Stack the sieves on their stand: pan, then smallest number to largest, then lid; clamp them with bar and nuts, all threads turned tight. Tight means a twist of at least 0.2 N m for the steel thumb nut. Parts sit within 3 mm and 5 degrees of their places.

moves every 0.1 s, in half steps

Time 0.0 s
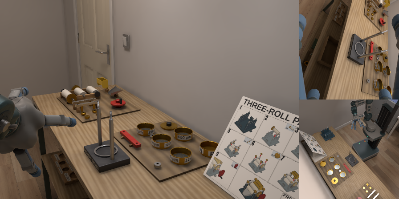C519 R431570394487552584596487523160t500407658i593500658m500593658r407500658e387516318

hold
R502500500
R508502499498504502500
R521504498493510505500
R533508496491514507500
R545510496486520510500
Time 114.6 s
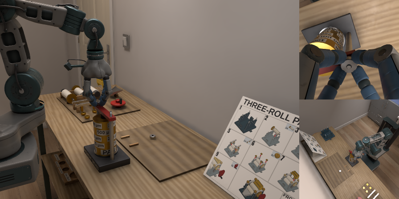C519 R451588498501600500563499578018t500481657i519500657m500519658r481500657e383505482

R500498498500612502500
R500500498500612500500
R500498498500612500500
R500498498500614500500
R500500498500612500500
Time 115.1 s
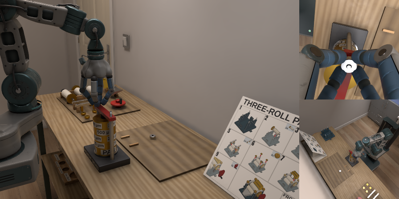C519 R452588498500600500600500497019t500481657i519500657m500519658r481500657e383504483

R500498498500612500500
R500498498500612500500
R500500498500612500500
R500498498500612500500
R500498498500612500500
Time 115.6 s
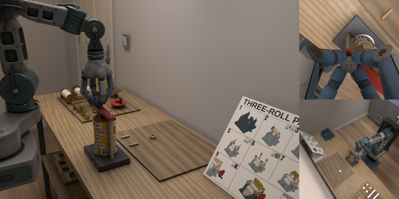C519 R452588498500600500540500408018t500481657i519500657m500519658r481500657e383504484

R498500500500614500500
R498500500500614500500
R500498500500612500500
R500498500500612500500
R500500500500612500500
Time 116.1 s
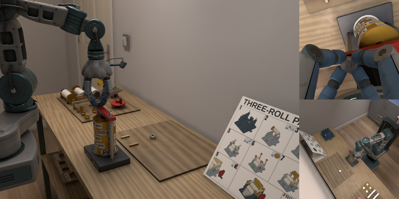C519 R452588498500600500450500413018t500481657i519500657m500519658r481500657e383504485

R500500500500604500500
R500498500500566500500
hold
R500498500500504498500
hold
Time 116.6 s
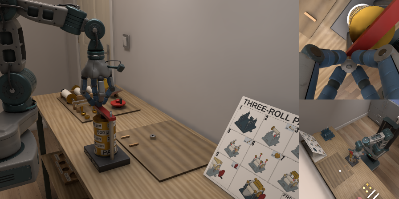C519 R452588497500600500410500457018t500481657i519500657m500519658r481500657e383504485

hold
hold
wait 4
R500496500500496500500t500508496i487500493m500486493r513500493
R500496500500484500500t500499500i499500500m500499500r499500500
R500496500500448500500t500498500i502500500m500502500r498500500
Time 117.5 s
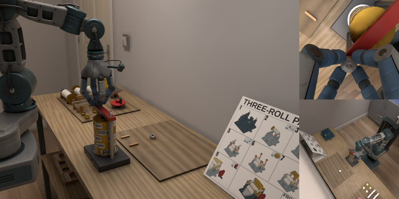C519 R452588497500600500411500455019t500481657i519500657m500519658r480500658e383504485

R500496500500412500500t500496500i504500500m500504500r496500500
R500496500500392500500t500493499i507500499m500508499r493500499
R500498500500388500500t500493500i507500500m500508499
R500500500500388500500t500496500i505500500m500505499r497500500e499500504
R500500500500388500500i502500500m500501499
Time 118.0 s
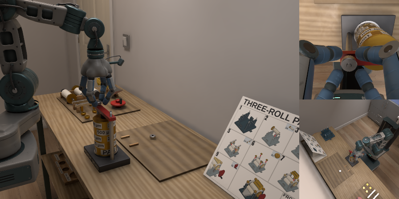C519 R452587498500600500475500403036t500472657i527500657m500528658r473500657e383504485

R498500500500388500500t500501500m500499500
R500500498500388500500
R500500498500388500500
R500500500500388500500
R500500500500388500500
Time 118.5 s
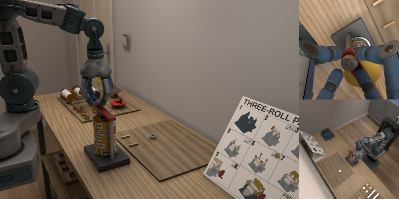C519 R451587497500600500577500436035t500473657i528500657m500528658r473500658e383504484

R500500500500390500500
R500498500498390500500
R500498500498388500500
R500500500500388502500e504500501
R502500500500388502500
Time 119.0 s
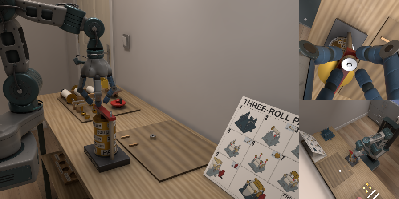C519 R452587497500600500595500532035t500473657i528500657m500528658r473500658e383504483

R500500500500388500500
R500500500500388500500
R500500498500388500500
R500500500500388500500
R500500500500388500500
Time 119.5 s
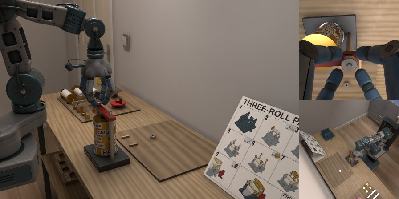C519 R452587497500600500521500598035t500473657i528500657m500527658r473500658e383505481

R500500500500388500500e501500494
R500500500500390500500
R500498500500390500500
R500500500500388500500
R500502500500388500500
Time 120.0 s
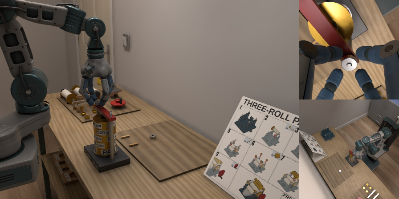C519 R452587497500600500427500569035t500473657i528500657m500527658r473500658e384505478

R500502500500388500500
R500502498500396500500e502504488
R500500498500434500500
hold
hold
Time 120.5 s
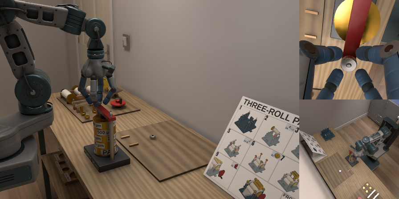C519 R452587497500600500400500505035t500473657i528500657m500527658r473500658e385506475

R500500500500500500500
hold
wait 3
R500502500
hold
hold
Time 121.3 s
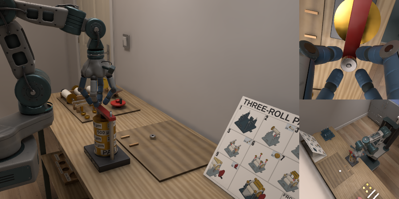C519 R452588497500600500400500505035t500473657i528500657m500527658r473500658e385506475

hold
Rt500504500i495500500m500495500r505500500
R500500500500502500500
R500500500500506500500t500504500m500495500r505500500
R500500500500514500500t500505500i495500500m500495500r505500500
R502500498500550500500i495500500m500495500r505500500
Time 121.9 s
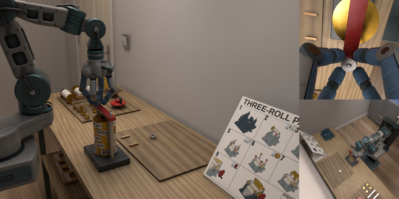C519 R452588498500600500401500514024t500478658i522500657m500521658r478500658e385506475

R502500498500588500500t500502500i495500500m500495500r503500500
R500500500500608500500t500503498i496500498m500494497r506500497
R500502500500612500500t500509496i487500493m500484492r516500492
R500502498500612500500t500515492i478500487m500476486r524500486
R502500498500612500500t500516492i476500486m500474485r526500485
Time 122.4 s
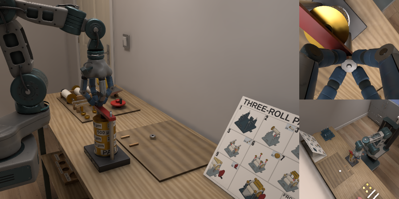C519 R452588497500600500457500590020t500481657i519500657m500520657r480500657e384506479

R502500500500612500500
R502498500500612500500
R500498498500612500500
R500498498500612500500
R502498498500612500500
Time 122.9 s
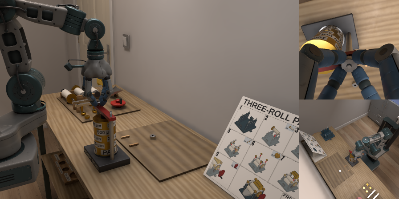C519 R452588497500600500555500583019t500481656i519500657m500519657r481500657e383505481

R502498498498612500500
R502498498500612500500
R500498498500612500500
R500498498500612500500
R500498498500614500500
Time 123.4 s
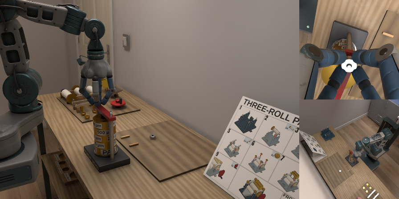C519 R452588498500600500600500496019t500481656i519500657m500519657r481500657e383505483

R502498498500614500500
R502498498500612500500
R500498498500612500500
R500498498500612500500
R500498498500612500500
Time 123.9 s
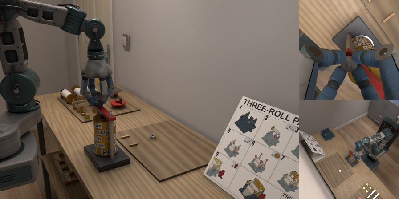C519 R452588498500600500548500412019t500481657i519500657m500519657r481500657e383504484

R500498498500612500500
R500498498500612500500
R500498498500612500500
R500498498500612500500
R500500498500612500500
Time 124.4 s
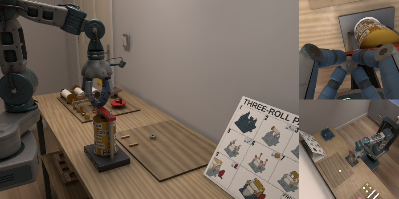C519 R452588498500600500459500409019t500481656i519500657m500519657r481500657e383504484

R500500498500612500500
R500498498498606500500
R500498498498568500500
hold
hold
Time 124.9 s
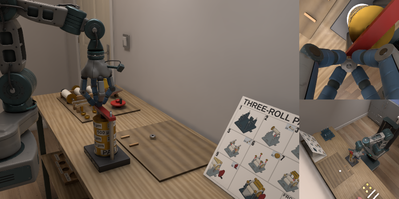C519 R452588498500600500409500458019t500481656i519500657m500519657r481500657e383504485

hold
R500498498500496500500t500507496i488500494m500487493r513500493
R500498498500486500500t500499500i499500500m500499500r499500500
R500498498500450500500t500498500i502500500m500502500r498500500
R500498500500414500500t500496500i504500500m500504500r497500500
R500498500500396500500t500495500i506500500m500507500r495500500
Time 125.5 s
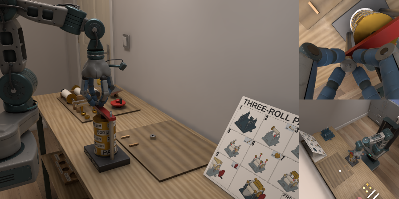C519 R452588497500600500428500430025t500478657i521500657m500522658r477500658e383504484

R500498500500392500500t500495500i506500500r495500499e499498504
R500498500502392500500t500497501m500504500r496500500
R500500500500392500500
R500500498500394500500
R500500500500394500500
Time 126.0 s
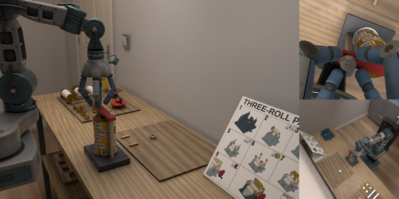C519 R452588497500600500518500402035t500473658i527500657m500527658r473500657e383504485

R500500500500394500500
R500500500500392500500
R500500500500392500500
R500500500500394500500
R500500500500394500500
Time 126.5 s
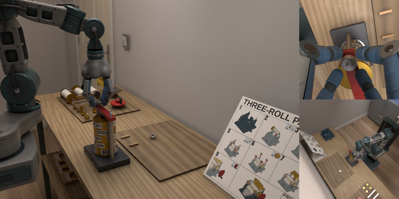C519 R452588497500600500592500461035t500473658i527500657m500528658r473500657e383504483

R500500500500394502500e502500502
R500500500500394500500
R500500500500394500500
R502500498498392500500
R502500498498392500500
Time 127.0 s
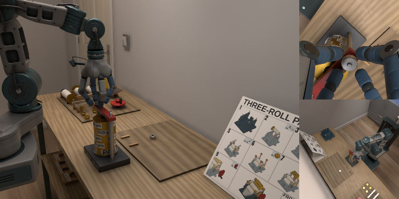C519 R452588497500600500584500555035t500473658i527500657m500528658r473500657e383504483

R500500502500394500500
R498500500500394500500
R500500500500394500500
R500498500500394500500
R500500500500394500500
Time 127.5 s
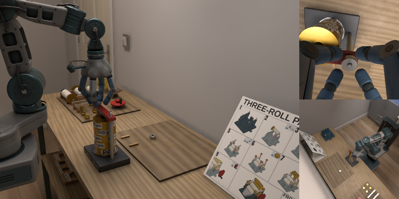C519 R452588497500600500511500599035t500473658i527500657m500528658r473500657e384505480

R500500498500394500500e503500496
R500500500500394500500
R500500502500392500500
R500500500500392500500
R500502498500394500500
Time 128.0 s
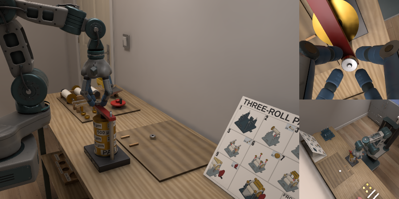C519 R452588497500600500417500556035t500473658i527500657m500528658r473500657e384505478

R500502500500394500500
R500502500500400500500e502504488
R500500498500438500500
R500500500500478500500
hold
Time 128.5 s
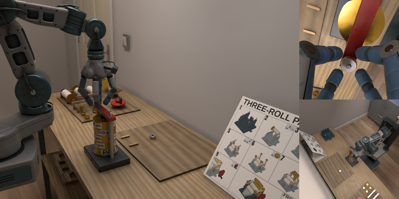C519 R452588497500600500400500493035t500473658i527500657m500528658r473500657e385506475

hold
Rt500505500i496500501m500495500r505500500
R500500500500502500500
R500500500500504500500t500505500i496500500m500495500r505500500
R500500500500512500500t500505500i494500500m500494500r505500500
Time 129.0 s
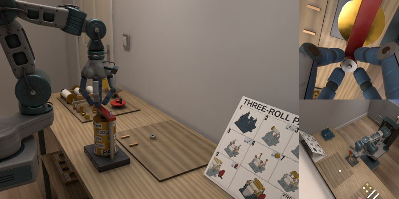C519 R452588497500600500400500494026t500478658i524500658m500523658r477500658e385506475

R500498500500548500500t500505500i494500500m500495500r505500500
R500498500500586500500t500501500m500499500r502500500
R500500500500604500500t500504498i495500498m500494497r505500498
R500500500500606500500t500510495i486500493m500484492r514500493
R500500500500606500500t500516491i477500486m500476486r523500487
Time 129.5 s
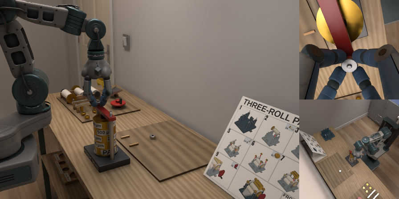C519 R452588497500600500415500553021t500480658i520500658m500521658r479500658e385506478

R500500500500606500500t500517491i475500485m500473485r525500485
R500498500500608500500
R500498500498608500500r524500486
R500498500498606500500
R502498500500606500500
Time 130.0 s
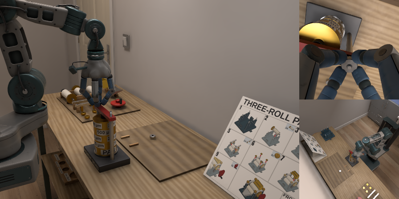C519 R452588497500600500507500600019t500482657i519500657m500520657r481500657e384505481

R502498500500606500500
R502498500500608500500
R502498500500608500500
R502498498500606500500
R502498498500606498500
